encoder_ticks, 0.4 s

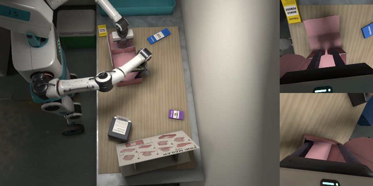R joints 95 8 -116 47 -61 99 115, 502 -147 75, -40 -12 -91, -90 -13 41, 111. L joints 108 16 -124 81 -66 66 144, 514 92 73, 1 0 -100, 100 -1 1, 45. Torso joints 396. Base. Camera 381 -797 1616, 11 33 -94, 98 -20 4
3126,2139,725,2579,1357,3173,3360,111,3277,2225,639,2969,1292,2797,3691,45,396,0,0,2048

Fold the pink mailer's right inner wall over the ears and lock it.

3122,2157,722,2617,1336,3100,3379,108,3288,2271,637,2980,1291,2809,3566,3,396,0,0,2048
